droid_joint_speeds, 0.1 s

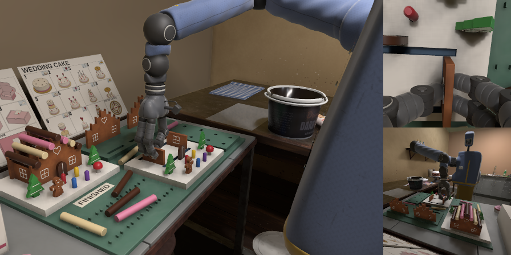R joints 104 27 -110 114 -70 8 76, 667 -41 72, -2 6 -100, -17 98 6, 5, tips 0 -14 176, 15 14 177, -15 14 177. Torso joints 621. Camera 13 620 503, 57 -74 -36, -78 -62 4

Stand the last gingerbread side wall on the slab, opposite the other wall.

[0.02, 0.00, 0.01, 0.01, -0.01, 0.02, 0.00, 0.95, 0.000, -0.013, 0.003, 0.000, 0.013, 0.002, 0.000, 0.012, 0.001, 0.000]
